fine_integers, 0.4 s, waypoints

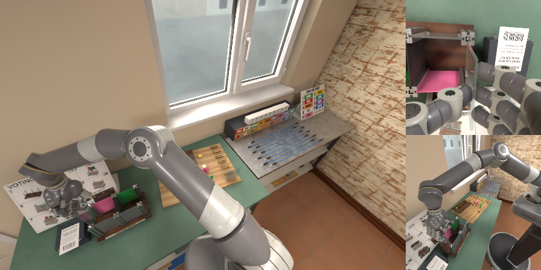R 378 636 259, -4 12 -99, -33 94 12, 0, tips 0 -12 175, 30 10 177, 0 9 177, -30 9 178. Base. Camera 21 144 963, 71 -11 -70, -15 -99 0
37828,63562,25901,5244,-30700,-1893,0,0,-1192,17502,3034,954,17732,0,942,17744,-3034,926,17753,0,0,0

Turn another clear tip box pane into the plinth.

37837,63620,19786,5253,-30699,-1894,0,0,1014,16335,3034,-75,17247,0,-175,17276,-3034,-193,17287,2,1,1
